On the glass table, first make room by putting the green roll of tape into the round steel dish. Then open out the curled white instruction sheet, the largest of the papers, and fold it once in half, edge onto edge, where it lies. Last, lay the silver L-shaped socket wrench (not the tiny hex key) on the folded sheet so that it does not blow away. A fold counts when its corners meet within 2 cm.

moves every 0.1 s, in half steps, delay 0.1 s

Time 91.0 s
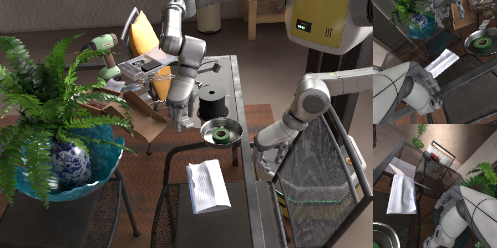C537 R486679482498600498453498412050t511502634i517590632m507547580r489543571e485620592 L548683433513599501599487506017t516466634i525433636m507433636r489433631e651614440

R503502612t502510493i500491495
R503504612t503510490i501490498
R503504612t502510492i500494500
R503504612t502510495i501495500
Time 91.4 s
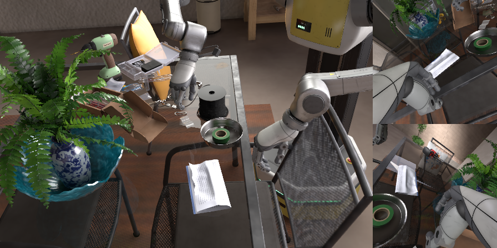C537 R488678505498600500452499412031t513515627i517578624m507547580r489543571e481616613 L548683433513599501599487506017t516466634i525433636m507433636r489433631e651614440

R503502612502502496500t501508498i500497500
R503504612t501506500
R503504612t501505500
R503504612t499497500i500497499
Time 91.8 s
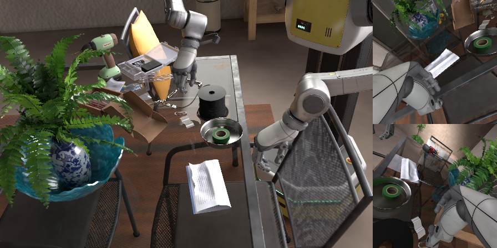C537 R489678529499600500451499413018t516525622i517573624m507547580r489543571e481612636 L548683433513599501599487506017t516466634i525433636m507433636r489433631e651614440

R503504612t500499500i500499500
R503504612t500503500
R503504612502502498500i500498499m500500499
R502508610t501507499i501494498m500500497r500500497
